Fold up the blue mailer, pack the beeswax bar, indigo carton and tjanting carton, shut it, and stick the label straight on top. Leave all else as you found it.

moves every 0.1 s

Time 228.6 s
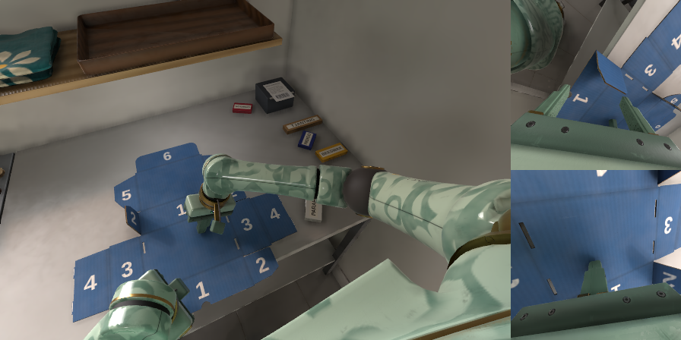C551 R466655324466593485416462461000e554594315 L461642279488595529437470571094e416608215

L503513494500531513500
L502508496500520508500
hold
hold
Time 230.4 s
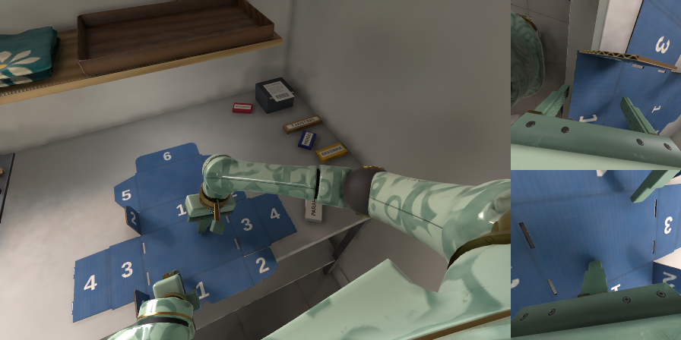C551 R466655324466593485416462461000e554594315 L460657283484591538465459584094e411604220

L496489509
L498483505500500499500
L497478507499499499500
L496476511497499498500
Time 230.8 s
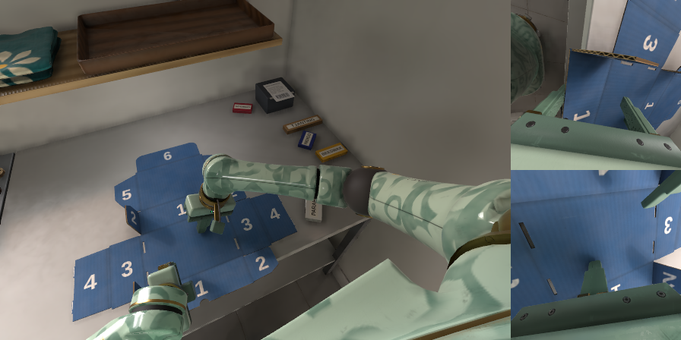C551 R466655324465593485416462461000e554594315 L459652286485592537465460585095e411603221

L494475516494500497500
L492476520492500497500
L491482523489499496500
L491489523487499494500
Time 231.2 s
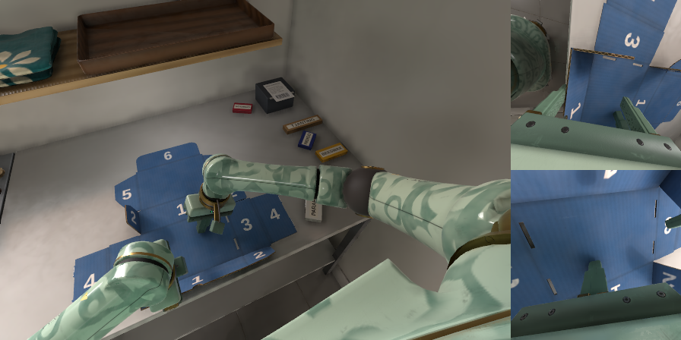C551 R466655324465593485416462462000e554594315 L456642293489596525464473589094e411601229

L492495520485499493500
L493502516485499494500
L495517510486500494500
L497530506488500494500
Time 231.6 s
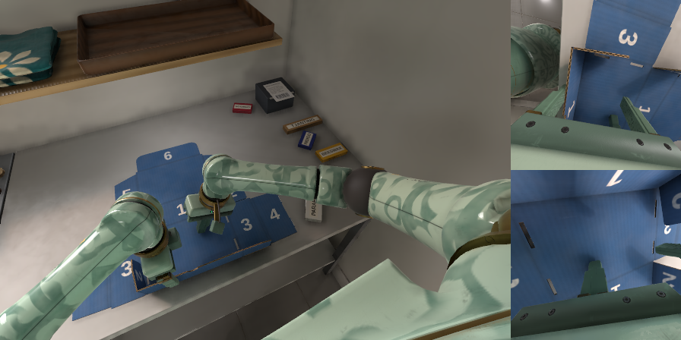C551 R466655324465593485416462462000e554594315 L454642299497600507462493592094e413597239

L498533504493500497500
L498528504
L498521503501500501500
R502506497500500499500 L498515503
